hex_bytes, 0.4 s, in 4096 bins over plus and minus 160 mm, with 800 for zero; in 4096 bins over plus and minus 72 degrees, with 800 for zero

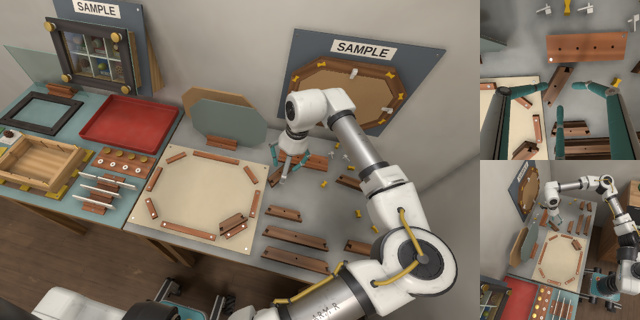R 155 683 405, 0 100 0, 68 0 -73, 58, tips 0 -36 199, 30 18 199, -31 18 199. Base. Camera 1583, 1 84 55, 100 -1 0

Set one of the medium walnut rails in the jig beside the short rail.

8237DC8B7800800800AA9800800800800800800800800800800800800
